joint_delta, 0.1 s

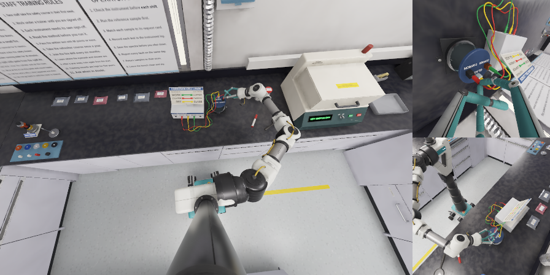R joints 63 56 -73 63 -53 51 109, 724 -275 175, 44 63 -64, 37 52 77, 31, tips 0 54 155, 5 -1 195, -6 0 195. Torso joints 460. Base. Camera 34 -19 1109, 36 -5 -93, -16 -99 0

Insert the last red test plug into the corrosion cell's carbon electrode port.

R489495502489505498485511t500500500i480494491m518495492 B500500500
